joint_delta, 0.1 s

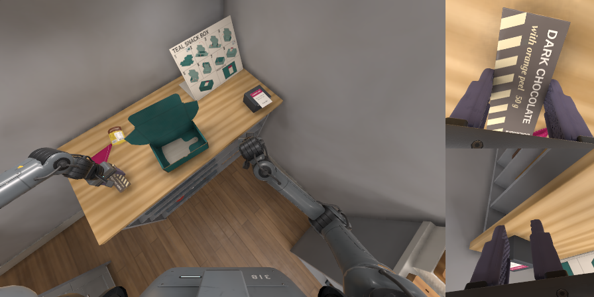R joints 19 23 -48 112 19 -91 31, 512 -125 125, 54 -12 -83, 4 99 -12, 26. L joints 79 82 -111 99 -58 -7 154, 346 520 48, 1 1 -100, -75 67 0, 56. Torso joints 529. Base. Head 0 69. Camera 216 0 776, 36 0 -93, 0 -100 0

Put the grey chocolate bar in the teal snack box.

L538533541542421504507496 B500500500
